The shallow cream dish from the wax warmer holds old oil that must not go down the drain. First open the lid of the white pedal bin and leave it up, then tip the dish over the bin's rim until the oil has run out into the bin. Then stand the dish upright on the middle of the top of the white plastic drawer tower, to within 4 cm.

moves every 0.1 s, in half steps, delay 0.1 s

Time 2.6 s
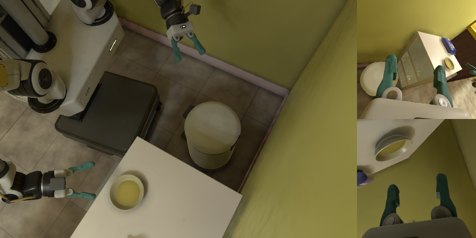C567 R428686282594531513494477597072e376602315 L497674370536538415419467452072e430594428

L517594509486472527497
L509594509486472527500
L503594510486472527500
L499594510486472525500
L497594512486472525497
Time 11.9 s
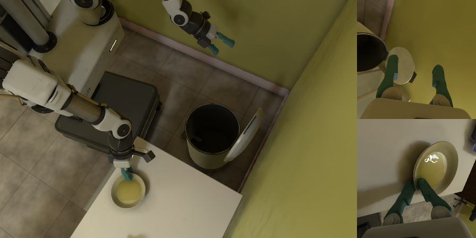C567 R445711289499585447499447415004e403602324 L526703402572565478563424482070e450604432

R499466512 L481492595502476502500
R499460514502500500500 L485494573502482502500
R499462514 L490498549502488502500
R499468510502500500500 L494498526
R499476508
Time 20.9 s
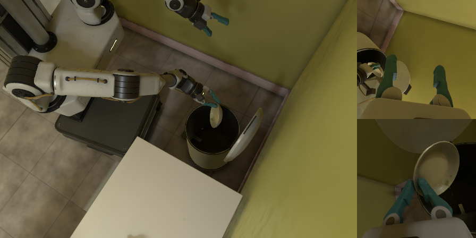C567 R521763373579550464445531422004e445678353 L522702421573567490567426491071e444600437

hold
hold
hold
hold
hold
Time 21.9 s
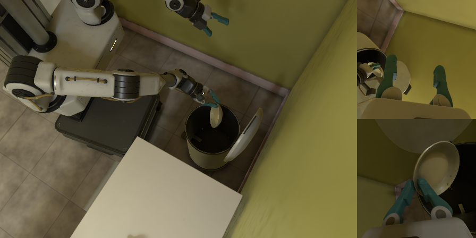C567 R521763373579550464445531422004e445678353 L522702421573567490567426491071e444600437

hold
hold
hold
hold
hold
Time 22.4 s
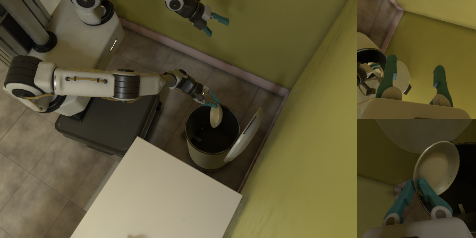C567 R521763373579550464445531422004e445678353 L522702421573567490567426491071e444600437

hold
hold
hold
hold
hold
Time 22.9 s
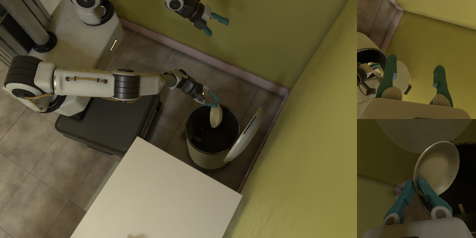C567 R521763373579550464445531422003e445678353 L522702421573567490567426491071e444600437

R498494500498498502500
R496490498493494508500
R494486498489488513500
R490482497487482517500
R490478499482478521500
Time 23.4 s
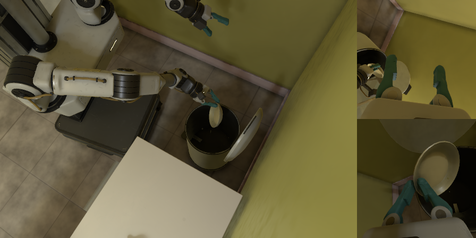C567 R521761373578553466448523418003e445676352 L522702421573567490567426491071e444600437

R490476499482476525500
R490474497480474527500
R488474497480474527500e503456480
R488474497480474527500
R488474497480474527500
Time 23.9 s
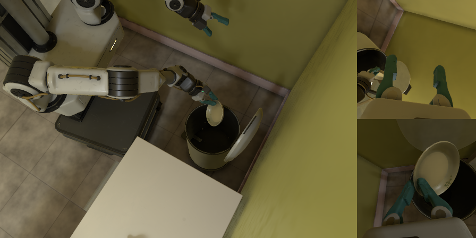C567 R518756373571565473465500406003e447664347 L522702421573567490567426491071e444600437

R488474499480474525500
R488476497480476525500
R488476497480476525500
R488474497480476527500
R488474497480474527500
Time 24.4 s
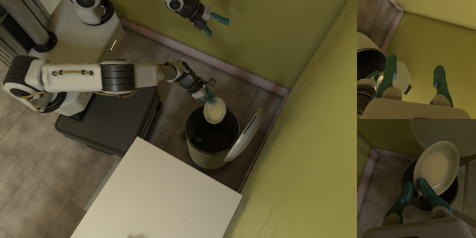C567 R515750372561575476489478403003e447654346 L522702421573567490567426491071e444600437

R488474497480474527500
R488474497480474525500
R488474497480474525500
R488474497480474525500
R488472495480474527500
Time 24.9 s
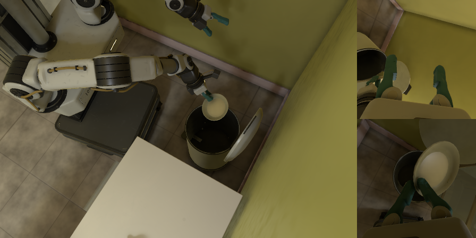C567 R513744372549584475518463409003e446647345 L522702421573567490567426491071e444600437

R486474495480476527500
R486474497480474527500
R488472497480474525500
R488464495480476525500
R487446487482486521500
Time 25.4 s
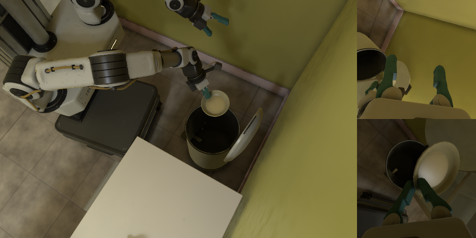C567 R510737371535589470546456423003e445643345 L522702421573567490567426491071e444600437

R486424479487494517500
R484406471491508511500
R485394461496518506500
R480394446498526502500
R475402432500530500500
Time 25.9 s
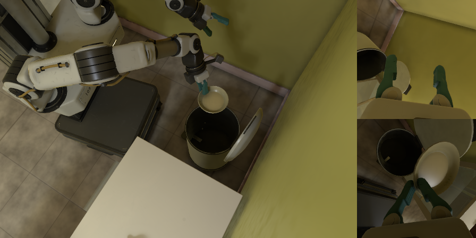C567 R506717365524590463549456425003e441633342 L522702421573567490567426491071e444600437

R468420415500530500500
R463434401498532500500
R458452393498532500500
R456468390498530500500
R456482386498528500500
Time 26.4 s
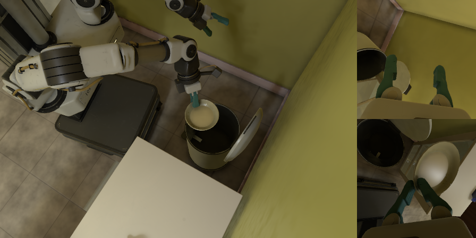C567 R497700342513590458528456415003e430618331 L522702421573567490567426491071e444600437

R454492384500526500500
R454500384500526498500
R452504386498524498500
R454504386498524500500
R454504386498524500500
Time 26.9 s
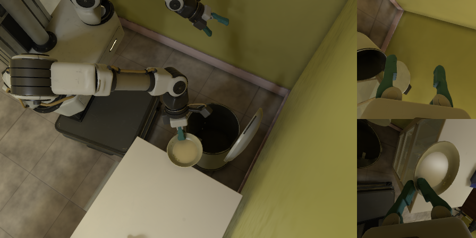C567 R486700314504590456509456411003e419612322 L522702421573567490567426491071e444600437

R454504390500524500500
R452506388500524500500
R454504388498524500500
R454506390498522500500
R457508399498520500500
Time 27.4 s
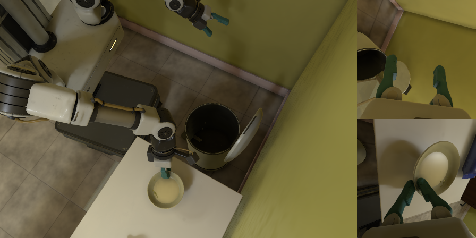C567 R474701286495590456490456411003e411612313 L522702421573567490567426491071e444600437

R463514411498518500500
R473526436498514500500
R485536461498508500500
R493536485
R496528498
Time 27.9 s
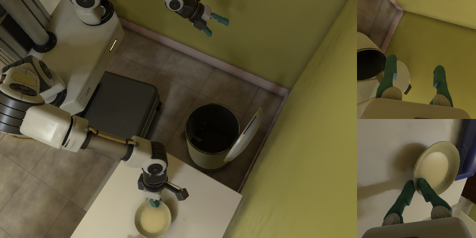C567 R467708269490590457480456413003e409617307 L522702421573567490567426491071e444600437

R498514502500500500500
hold
R500498502
hold
hold
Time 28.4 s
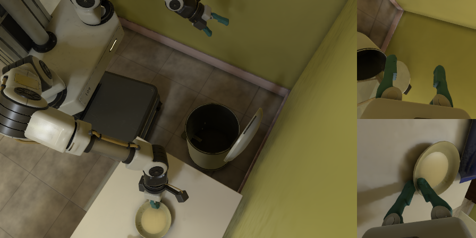C567 R467711268489590457480456413003e410619305 L522702421573567490567426491071e444600437

hold
R500498500500500500511
hold
hold
R498496502
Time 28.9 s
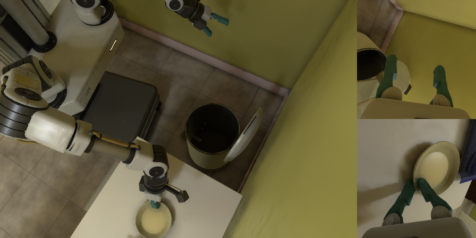C567 R467711268489590457480456413003e410619305 L522702421573567490567426491071e444600437

hold
hold
hold
R498498500
R498496498
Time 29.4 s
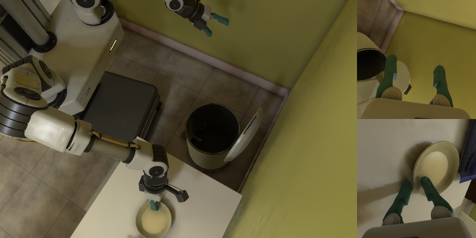C567 R467711269489590457480456413017e410619305 L522702421573567490567426491071e444600437

R500486504
R501474512500500500504
R502462520498500500500
R504450524494500502527
R508436533484500503500
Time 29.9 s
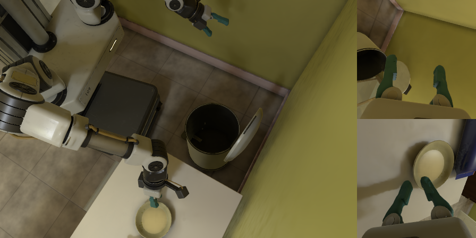C567 R468706271489589456480455413019e409617307 L522702421573567490567426491071e444600437

R509424541473502506540
R509422543469502506528
R507430539471502506500
R506448529478502504500
R503464518486500503500
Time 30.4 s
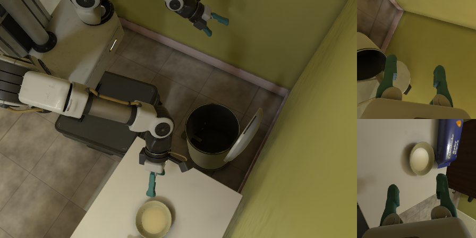C567 R470689280485578439481437425072e410608318 L522702421573567490567426491071e444600437

R501480510492500503500
R500492504
hold
hold
hold
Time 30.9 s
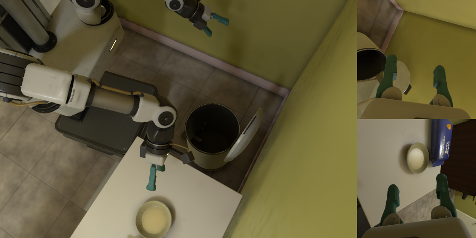C567 R470685282484574435483433428072e411607320 L522702421573567490567426491071e444600437

hold
hold
hold
hold
hold
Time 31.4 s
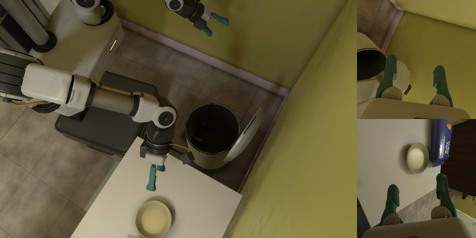C567 R470685282484574435483433428072e411607320 L522702421573567490567426491071e444600437

hold
hold
hold
hold
hold
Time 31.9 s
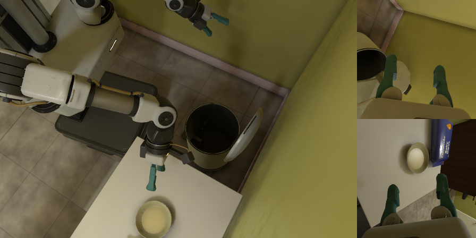C567 R470685282484574435483433428072e411607320 L522702421573567490567426491071e444600437

hold
hold
hold
hold
hold
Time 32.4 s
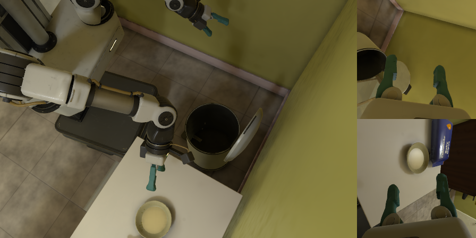C567 R470685282484574435483433428072e411607320 L522702421573567490567426491071e444600437

done
